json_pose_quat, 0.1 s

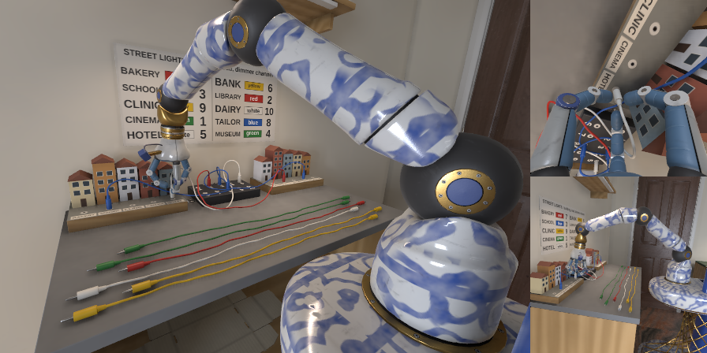R 655 184 63, 13 3 -99, 99 2 13, 21, tips 0 -18 141, 17 7 132, -18 7 132. Base. Camera -44 341 279, 80 -55 -25, -56 -83 4
{"arm": {"position": [0.655, 0.184, 0.063], "rotation": [0.039, 0.699, 0.712, 0.056], "gripper": 0.021, "thumb": [0.000, -0.018, 0.141], "index": [0.017, 0.007, 0.132], "middle": [-0.018, 0.007, 0.132]}, "base": [0.000, 0.000, 0.000]}

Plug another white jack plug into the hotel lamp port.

{"arm": {"position": [0.655, 0.184, 0.065], "rotation": [0.036, 0.699, 0.712, 0.057], "gripper": 0.032, "thumb": [0.000, -0.021, 0.134], "index": [0.021, 0.011, 0.133], "middle": [-0.022, 0.012, 0.133]}}
